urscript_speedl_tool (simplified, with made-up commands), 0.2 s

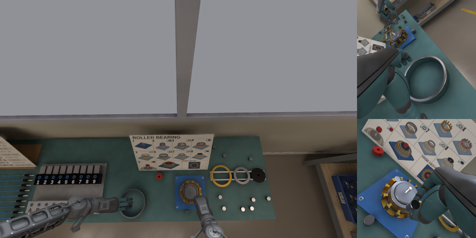R 98 923 -108, -1 100 0, -20 0 98, 8, tips 15 30 124, 16 61 125, 7 44 67, -10 41 58. L -321 933 -117, 0 100 0, -100 0 -2, 96, tips 15 30 113, 21 -123 113, 4 -123 114, -13 -124 111. Base. Head 0 69. Camera 1031, 0 93 36, 100 0 0

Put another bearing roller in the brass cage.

right: speedl(in_tool([0.188, 0.165, 0.040, 0.01, -0.01, -0.01]), a=5)
right: rq_move(255)
right: set_thumb([0.000, 0.000, 0.000])
right: set_index([0.000, 0.000, 0.000])
right: set_middle([0.000, 0.000, -0.007])
right: set_ring([0.000, 0.000, 0.000])
left: speedl(in_tool([0.000, 0.000, 0.000, 0.00, 0.00, 0.00]), a=5)
left: rq_move(0)
left: set_thumb([0.000, 0.000, 0.000])
left: set_index([0.000, 0.000, 0.000])
left: set_middle([0.000, 0.000, 0.000])
left: set_ring([0.000, 0.000, 0.000])
set_base([0.000, 0.000, 0.00])
set_head([0.00, 0.00])
